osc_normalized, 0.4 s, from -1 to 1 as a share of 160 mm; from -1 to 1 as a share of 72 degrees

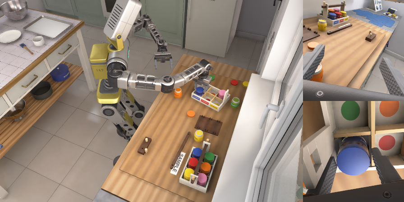R 578 -94 86, -3 0 -100, 84 -54 -2, 58. L 335 7 204, 3 -99 -17, -100 -3 0, 90. Base. Camera 296 -1326 1328, -3 67 -74, 100 0 -4

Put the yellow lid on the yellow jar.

[-0.038, -0.060, 0.125, -0.004, 0.000, 0.007, -0.05, 0.000, 0.000, 0.000, 0.000, 0.000, 0.000, -0.65, 0.000, 0.000, 0.000]
